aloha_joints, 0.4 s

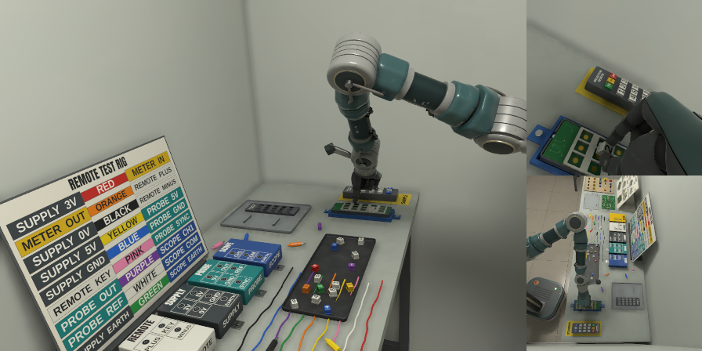R joints 131 42 103 126 -2 -8 -82, -41 -573 57, 1 -22 -98, -97 -25 5, 2, tips 15 34 124, 16 56 125, 7 45 63, -10 43 56, -22 41 51. Torso joints 631. Base. Camera 1039 26 561, -70 -64 -32, -64 76 -10
[2.278, 0.726, 1.791, 2.207, -0.036, -0.142, -1.426, 0.02, 0.015, 0.034, 0.124, 0.016, 0.056, 0.125, 0.007, 0.045, 0.063, -0.010, 0.043, 0.056, -0.022, 0.041, 0.051, 0.631, 0.000, 0.000, 0.000]

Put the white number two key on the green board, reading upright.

[2.259, 0.730, 1.807, 2.200, -0.027, -0.138, -1.421, 0.00, 0.017, 0.046, 0.120, 0.018, 0.045, 0.121, 0.007, 0.045, 0.063, -0.010, 0.043, 0.056, -0.021, 0.040, 0.052, 0.631, 0.000, 0.000, 0.000]
